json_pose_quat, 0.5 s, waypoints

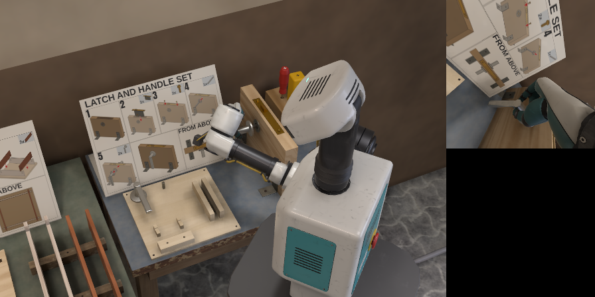R 408 -493 133, -29 -38 -88, 75 -66 3, 5, tips 16 34 124, 15 62 125, 7 46 62, -10 43 56, -22 42 51. Base. Camera -186 806 1498, 31 -63 -71, -90 -44 0
{"arm": {"position": [0.408, -0.493, 0.133], "rotation": [0.117, 0.885, 0.395, -0.219], "gripper": 0.005, "thumb": [0.016, 0.034, 0.124], "index": [0.015, 0.062, 0.125], "middle": [0.007, 0.046, 0.062], "ring": [-0.010, 0.043, 0.056], "little": [-0.022, 0.042, 0.051]}, "base": [0.000, 0.000, 0.000]}

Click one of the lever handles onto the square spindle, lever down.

{"arm": {"position": [0.397, -0.501, 0.135], "rotation": [0.113, 0.885, 0.396, -0.219], "gripper": 0.000, "thumb": [0.017, 0.051, 0.118], "index": [0.018, 0.046, 0.119], "ring": [-0.010, 0.043, 0.055]}}
